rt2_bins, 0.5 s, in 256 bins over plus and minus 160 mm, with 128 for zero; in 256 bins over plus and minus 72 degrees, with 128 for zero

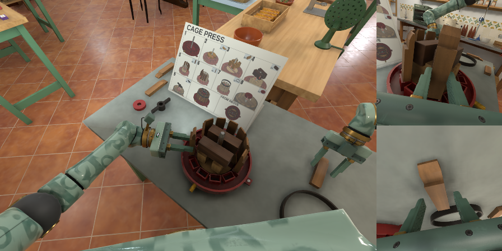R 277 -500 29, -38 40 -83, -72 -69 0, 54. L 394 -54 97, -26 -96 -8, -97 26 0, 29. Base. Camera 122 -10 591, 57 -8 -82, -13 -99 0

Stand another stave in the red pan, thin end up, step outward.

0 128 128 122 127 127 128 130 128 127 106 128 128 128 211 128 128 128
